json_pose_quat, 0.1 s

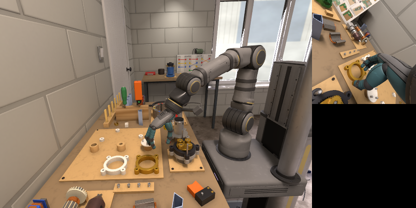R 404 165 88, -1 0 -100, 95 32 -1, 40, tips 13 13 104, 20 66 105, 5 66 105. Base. Camera 418 614 383, -1 -94 -33, -100 2 -3
{"arm": {"position": [0.404, 0.165, 0.088], "rotation": [0.002, -0.583, -0.812, 0.002], "gripper": 0.040, "thumb": [0.013, 0.013, 0.104], "index": [0.020, 0.066, 0.105], "middle": [0.005, 0.066, 0.105]}, "base": [0.000, 0.000, 0.000]}

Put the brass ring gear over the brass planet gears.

{"arm": {"position": [0.436, 0.169, 0.076], "rotation": [0.000, -0.667, -0.745, 0.002]}}
